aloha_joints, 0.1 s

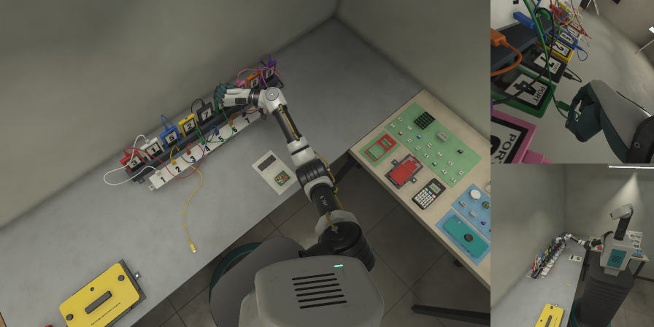R joints 36 28 67 96 -51 -150, 704 -321 208, 99 0 -12, 0 100 7, 0, tips 18 37 106, 19 53 107, 7 43 70, -10 41 62, -22 40 56. Torso joints 423. Base. Camera 100 37 1143, 29 -24 -93, -62 -78 1
[0.630, 0.484, 1.173, 1.675, -0.888, -2.624, 0.00, 0.018, 0.037, 0.106, 0.019, 0.053, 0.107, 0.007, 0.043, 0.070, -0.010, 0.041, 0.062, -0.022, 0.040, 0.056, 0.423, 0.000, 0.000, 0.000]

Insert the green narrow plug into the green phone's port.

[0.632, 0.486, 1.110, 1.784, -0.891, -2.780, 0.00, 0.018, 0.040, 0.104, 0.020, 0.050, 0.106, 0.006, 0.043, 0.070, -0.010, 0.040, 0.062, -0.021, 0.040, 0.056, 0.423, 0.000, 0.000, 0.000]
